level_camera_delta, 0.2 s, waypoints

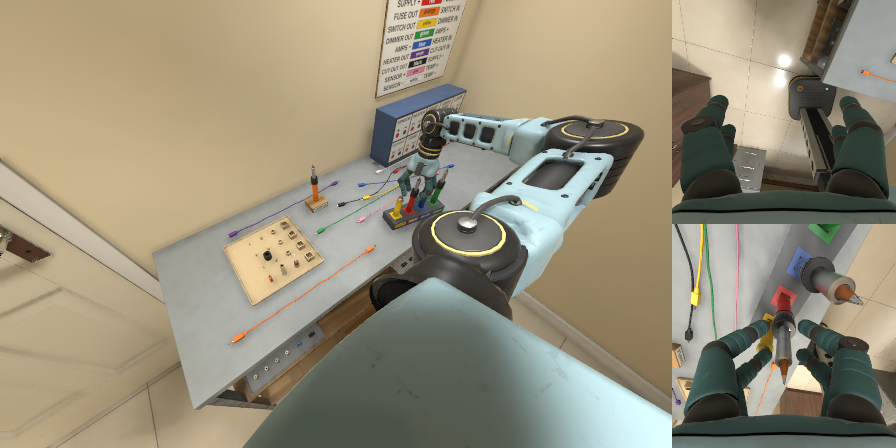R 250 485 544, -6 100 -8, 80 0 -60, 28, tips 19 -22 131, 19 22 131, -19 22 131, -19 -22 131. L -433 291 -79, 0 100 0, 62 0 78, 112, tips 19 66 131, 19 -66 131, -19 -66 131, -19 66 131. Base. Head -52 50. Camera 619, 0 76 65, 100 0 0

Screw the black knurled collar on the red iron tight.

R505500497500458500494t500505500i500495500m500496500r500504500 L500500500 B500500500 E501500
